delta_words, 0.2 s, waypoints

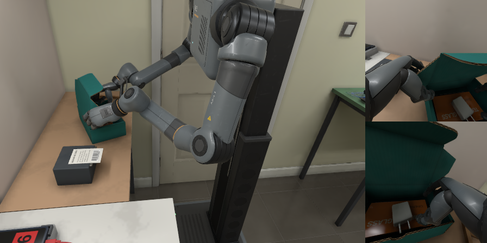R -356 563 977, -15 88 -45, -99 -17 0, 35, tips 17 10 124, 26 80 125, 6 44 75, -13 40 67. L -308 510 787, -41 73 54, 79 0 61, 25, tips 17 -17 123, 26 -73 124, 6 -44 75, -13 -40 66. Base. Camera 626, 3 53 85, 100 -6 0

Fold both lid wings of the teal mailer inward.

R right 1 up 1 near 1 tipaway 0t500500500i500501500m500500500r500500500 L right 3 near 3 tipnear 1 tipright 1 open 1t500499500i500498500m500501500r500500498 B500500500
